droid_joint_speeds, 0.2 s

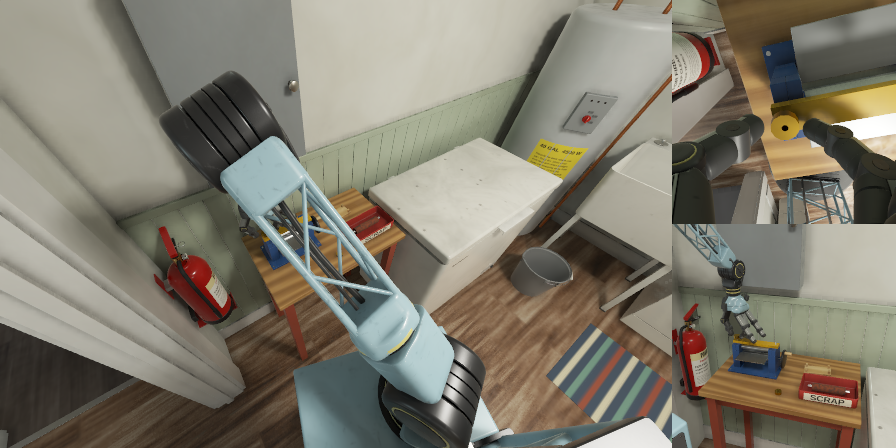R joints -42 44 -26 97 26 45 90, 702 276 164, 0 0 -100, 6 -100 0, 36, tips 0 -31 176, 30 123 159, 0 28 178, -30 118 162. Torso joints 568. Camera 16 183 917, 64 -18 -75, -27 -96 0

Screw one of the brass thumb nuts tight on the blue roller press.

[0.29, -0.08, 0.43, 0.00, -0.46, -0.09, -1.50, 0.77, 0.000, 0.000, 0.000, 0.000, 0.004, -0.006, 0.000, 0.000, 0.000, 0.000, 0.014, -0.010, 0.000]
